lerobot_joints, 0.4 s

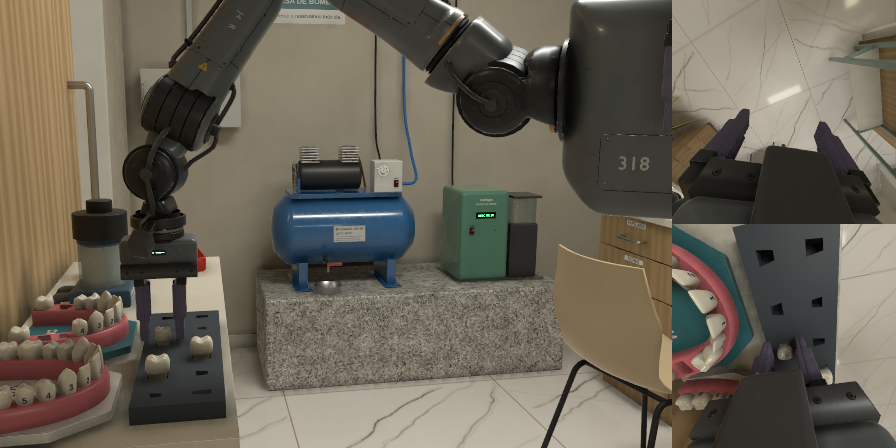R joints -18 132 -39 106 -23 25 -102, 299 -625 40, 0 0 -100, -57 82 0, 33. L joints 158 13 -114 118 -48 55 -158, 321 12 320, 0 0 -100, 0 -100 0, 94. Torso joints 547. Base. Camera 1015 -56 333, -90 -40 -17, -41 91 0
{"right_j1.pos": -18.3, "right_j2.pos": 131.7, "right_j3.pos": -38.9, "right_j4.pos": 105.7, "right_j5.pos": -23.1, "right_j6.pos": 24.8, "right_j7.pos": -101.5, "right_grip.pos": 35, "left_j1.pos": 157.9, "left_j2.pos": 13.1, "left_j3.pos": -114.1, "left_j4.pos": 117.6, "left_j5.pos": -48.2, "left_j6.pos": 54.8, "left_j7.pos": -158.4, "left_grip.pos": 100, "t1.pos": 547.1, "forward.pos": 0.0, "left.pos": 0.0, "turn_left.pos": 0.0}

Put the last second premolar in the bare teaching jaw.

{"right_j1.pos": -18.5, "right_j2.pos": 131.6, "right_j3.pos": -38.8, "right_j4.pos": 105.3, "right_j5.pos": -23.1, "right_j6.pos": 25.5, "right_j7.pos": -101.7, "right_grip.pos": 11, "left_j1.pos": 157.9, "left_j2.pos": 13.1, "left_j3.pos": -114.1, "left_j4.pos": 117.6, "left_j5.pos": -48.2, "left_j6.pos": 54.8, "left_j7.pos": -158.4, "left_grip.pos": 100, "t1.pos": 547.1, "forward.pos": 0.1, "left.pos": 0.0, "turn_left.pos": 0.0}
